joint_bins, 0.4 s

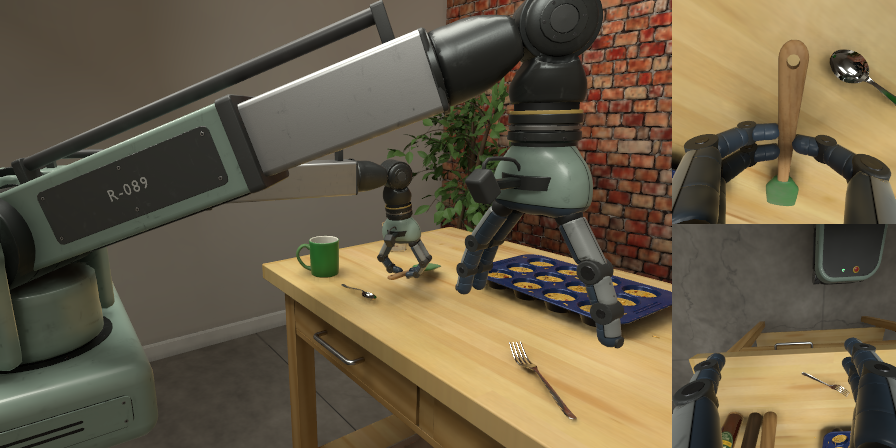R joints 41 109 151 0 -109 -131, 457 -525 244, 0 0 -100, 0 100 0, 126, tips 0 -75 146, 12 74 147, -12 74 147. L joints -12 89 275 -2 -81 -50, 765 20 47, 15 0 -99, -45 89 -7, 11, tips 0 17 129, 12 -12 130, -12 -11 131. Torso joints 691. Camera 82 -785 421, 51 83 -23, 85 -53 -2

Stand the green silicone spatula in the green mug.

128 128 128 128 128 128 255 128 128 128 128 128 128 128 128 128 130 136 127 135 121 133 0 128 128 128 128 128 128 128 128 128 128
